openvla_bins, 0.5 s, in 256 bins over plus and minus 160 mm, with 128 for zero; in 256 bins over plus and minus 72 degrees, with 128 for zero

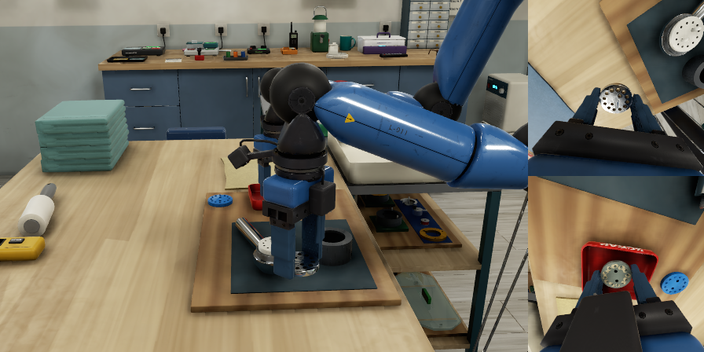R 31 29 1184, 1 94 34, -89 16 -43, 53. L 47 111 738, 1 94 34, 62 -27 74, 55. Base. Camera 473, -1 -94 -34

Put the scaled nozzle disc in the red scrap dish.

128 136 131 128 128 128 111 128 128 128 128 128 128 117 128 128 128
